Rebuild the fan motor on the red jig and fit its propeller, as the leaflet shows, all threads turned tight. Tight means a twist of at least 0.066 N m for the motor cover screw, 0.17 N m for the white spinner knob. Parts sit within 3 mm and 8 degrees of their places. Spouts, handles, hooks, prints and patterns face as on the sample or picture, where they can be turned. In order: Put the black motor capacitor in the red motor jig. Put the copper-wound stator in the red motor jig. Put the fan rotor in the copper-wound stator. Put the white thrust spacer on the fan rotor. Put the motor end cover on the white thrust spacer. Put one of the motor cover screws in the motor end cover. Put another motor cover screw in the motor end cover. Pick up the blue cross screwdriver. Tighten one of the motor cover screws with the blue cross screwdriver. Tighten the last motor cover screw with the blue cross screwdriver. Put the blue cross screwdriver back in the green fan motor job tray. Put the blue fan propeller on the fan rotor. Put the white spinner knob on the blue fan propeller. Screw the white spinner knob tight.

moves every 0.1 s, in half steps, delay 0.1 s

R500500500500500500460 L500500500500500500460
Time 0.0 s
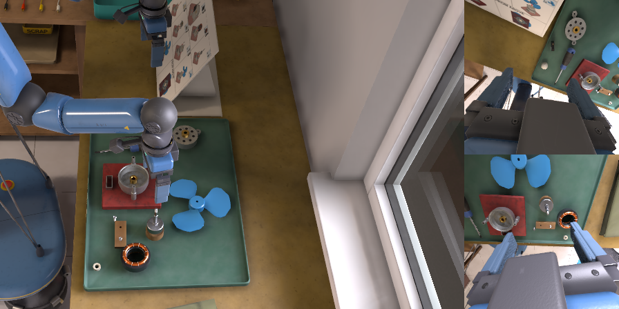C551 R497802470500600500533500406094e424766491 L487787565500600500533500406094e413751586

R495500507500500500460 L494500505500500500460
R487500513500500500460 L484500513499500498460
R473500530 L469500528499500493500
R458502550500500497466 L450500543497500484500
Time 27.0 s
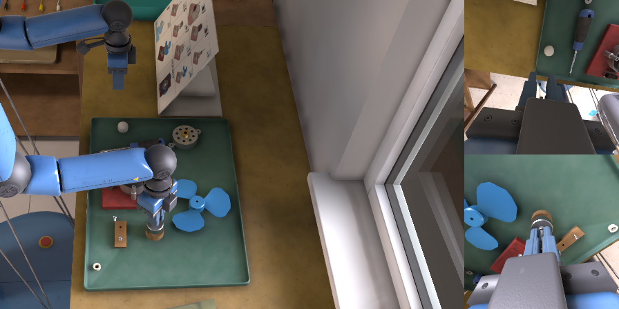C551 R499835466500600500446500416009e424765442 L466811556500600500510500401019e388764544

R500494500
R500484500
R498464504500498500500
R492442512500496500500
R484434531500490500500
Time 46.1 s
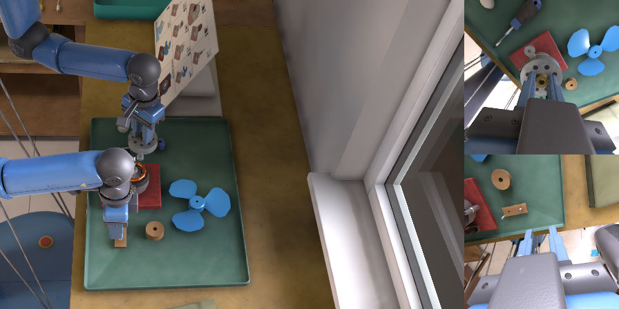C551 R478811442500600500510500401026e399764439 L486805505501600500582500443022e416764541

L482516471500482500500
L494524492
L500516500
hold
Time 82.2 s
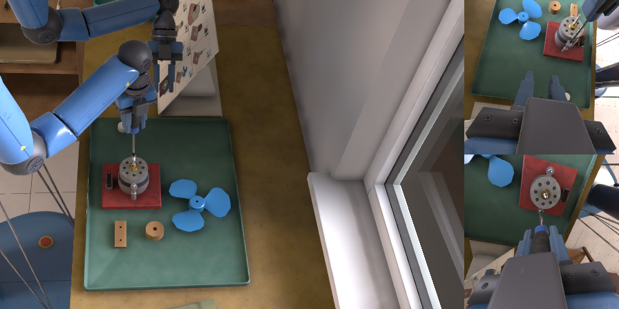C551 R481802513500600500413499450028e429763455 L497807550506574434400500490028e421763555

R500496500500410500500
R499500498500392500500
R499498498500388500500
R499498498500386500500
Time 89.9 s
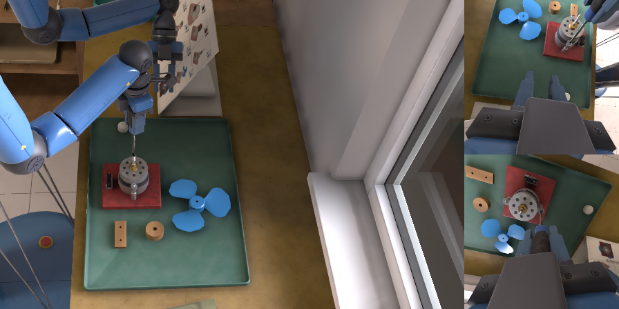C551 R481803513500600499451500587028e430763455 L497807550506574434400500490028e421763555

R503506500502610499500
R501506502500614500500
R501506502500616500500
R500506500502616499500
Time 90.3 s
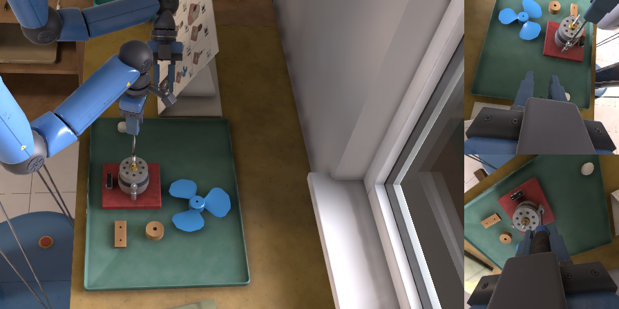C551 R482803513500600499530501595028e430763455 L497807550506574434400500490028e421763555

R500506500502616499500
R502506499502616499500
R502506499502616499500
R500506500502616499500
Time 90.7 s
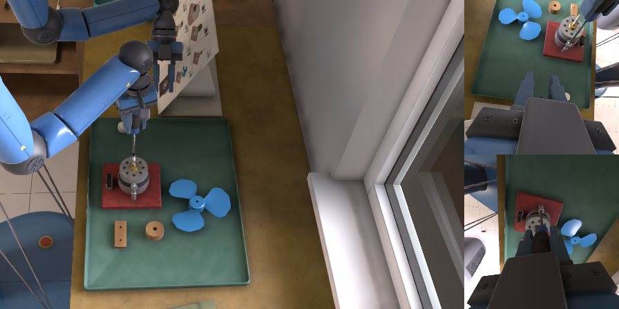C551 R482803512499600500592501538028e430763455 L497807550507574434400500490028e421763555

R501506502502616499500
R501506502502616499500
R501506502502616499500
R500506500500616497500
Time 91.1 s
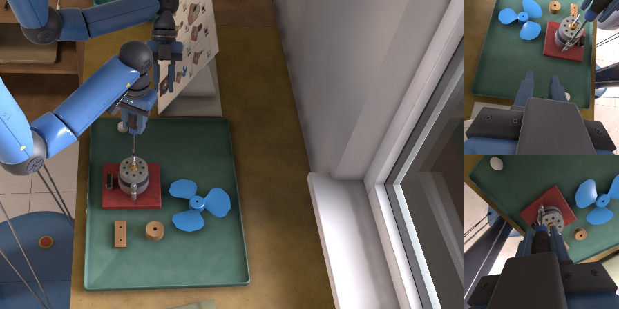C551 R481803512499600500589500454028e430763455 L497807550507574434400500490028e421763555

R500506500500616497500
R501506502502618499500
R503506500502616499500
R501506502502616499500
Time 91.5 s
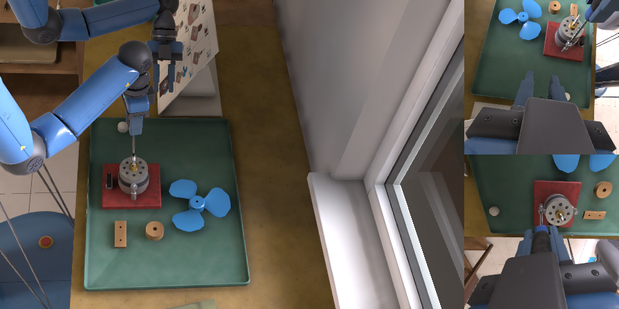C551 R481803512499600500522500402028e429763455 L497807550507574434400500490028e421763555

R501506502500616497500
R501506502500616497500
R501506502502616499500
R500506500502608499500
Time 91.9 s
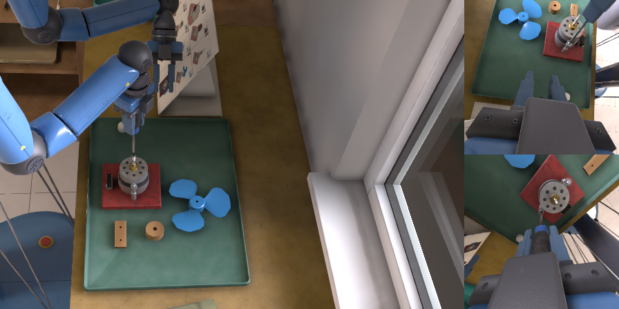C551 R481803513499600500439499421028e429763455 L497807550507574434400500490028e421763555

R500506500502568499500
hold
hold
hold
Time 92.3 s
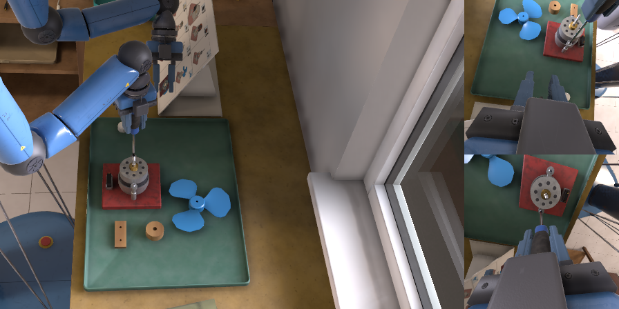C551 R481803513500600500413500451028e429763455 L497807550506574434400500490028e421763555

R501498502
R502494499500494500500
R502492499500452500500
R500496500500410500500
R499498498500392500500
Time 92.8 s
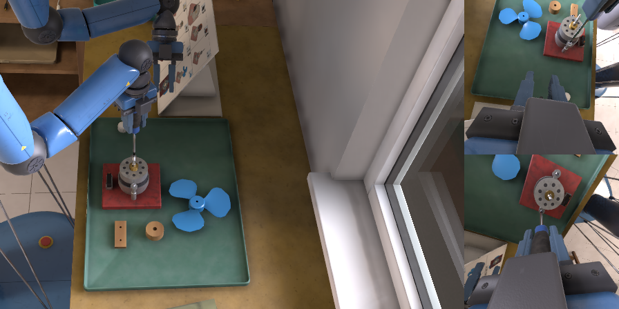C551 R481802513500600500428500430028e429763455 L497807550506574434400500490028e421763555

R499500498500386500500
R500500500500386500500
R500500500500386500500
R502500499500388500500
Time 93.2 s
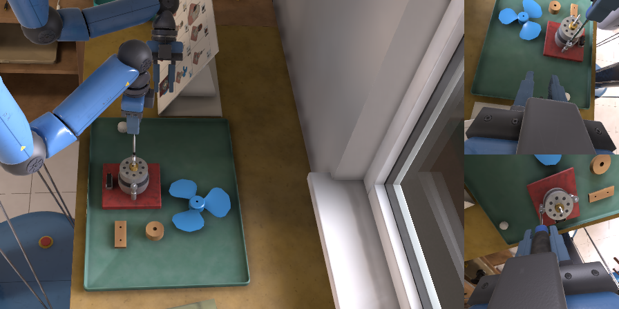C551 R481802513500600500506500400028e429763455 L497807550506574434400500490028e421763555

R502500499500388500500
R500498500500386500500
R500498500500386500500
R500500500500386500500
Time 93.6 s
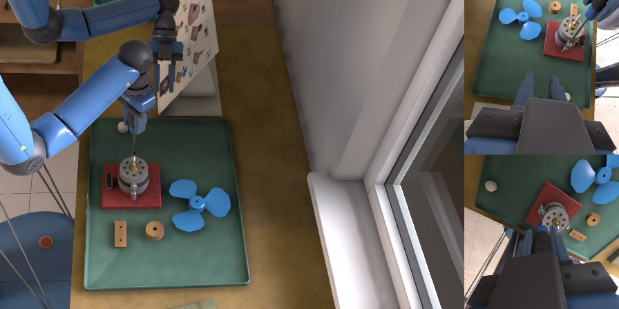C551 R482802512500600500580500441028e429763455 L497807550506574434400500490028e421763555

R500500500500386500500
R500500500500386500500
R501498502500386500500
R501498502500388500500
